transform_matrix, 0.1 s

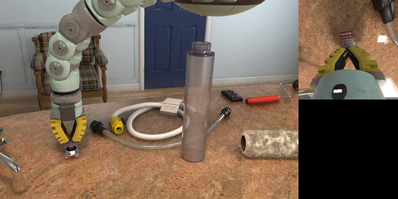R 182 -434 43, 0 -1 -100, -8 100 -1, 0. Camera 839 -372 403, -91 19 -38, 20 98 1
matrix: -0.996 -0.084 0.004 0.182 -0.084 0.996 -0.007 -0.434 -0.003 -0.007 -1.000 0.043; gripper: 0.000

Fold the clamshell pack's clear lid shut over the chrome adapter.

matrix: -0.997 -0.083 0.004 0.182 -0.084 0.996 -0.008 -0.434 -0.003 -0.008 -1.000 0.038
